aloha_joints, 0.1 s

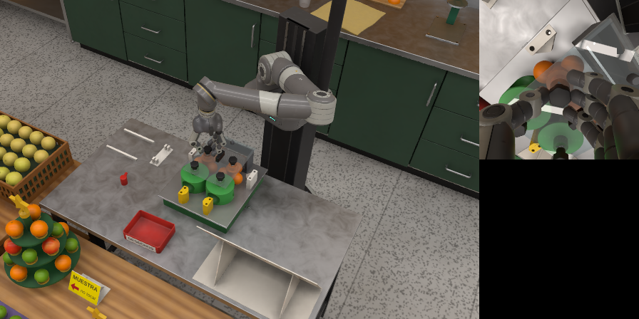R joints -69 76 -98 134 43 103 111, 433 -9 198, 1 0 -100, -88 48 -1, 27, tips 0 -25 176, 30 18 177, 0 25 178, -30 17 177. Torso joints 810. Base. Camera 1384 1008 1572, -52 -46 -72, -69 72 4
[-1.197, 1.331, -1.703, 2.336, 0.750, 1.803, 1.934, 0.17, 0.000, -0.025, 0.176, 0.030, 0.018, 0.177, 0.000, 0.025, 0.178, -0.030, 0.017, 0.177, 0.810, 0.000, 0.000, 0.000]

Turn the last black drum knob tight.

[-1.197, 1.312, -1.708, 2.329, 0.727, 1.796, 1.910, 0.17, 0.000, -0.026, 0.176, 0.030, 0.019, 0.177, 0.000, 0.026, 0.178, -0.030, 0.018, 0.177, 0.810, 0.000, 0.000, 0.000]
